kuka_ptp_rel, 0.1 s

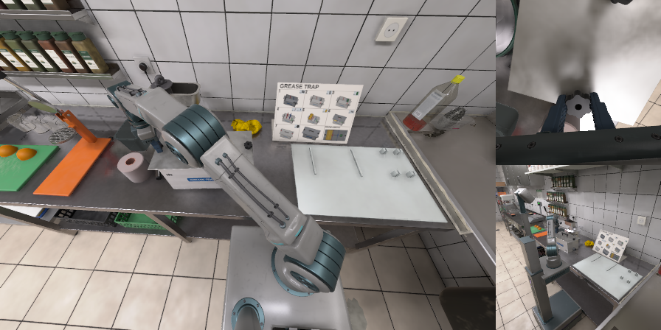R joints -59 50 -9 56 6 75 114, 437 541 195, 0 -1 -100, -88 -47 0, 32. Torso joints 526. Base. Head 3 54. Camera -4 154 705, 58 3 -81, 5 -100 0

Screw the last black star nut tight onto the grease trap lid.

PTP_REL {A1 -0.94, A2 0.18, A3 -2.14, A4 -0.02, A5 1.80, A6 0.20, A7 10.30}
GRIP(29.6)
